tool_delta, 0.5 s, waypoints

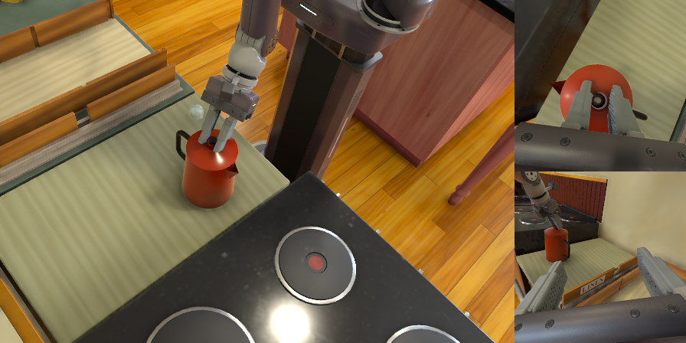R -163 648 1034, -3 7 -100, -94 -33 0, 94. L 23 750 587, -28 84 -46, -87 -1 50, 25. Base. Camera 930, 12 81 57, 99 -15 0

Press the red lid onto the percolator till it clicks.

R500499499500500500500 L492499509500500500475
